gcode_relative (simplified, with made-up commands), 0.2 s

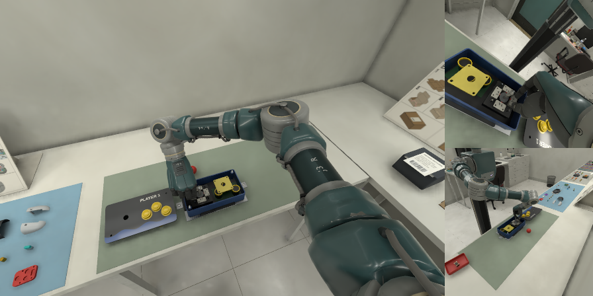R 473 -48 59, 0 -3 -100, -100 -2 0, 2, tips 15 35 125, 16 60 126, 7 44 68, -10 41 61, -21 40 55. Base. Head -20 46. Camera 130 -30 607, 65 -24 -72, -34 -94 0

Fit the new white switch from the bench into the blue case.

G91 G1 X-0.5 Y0.5 Z-4.2 A-0.9 B0.0 C0.8 S0.0
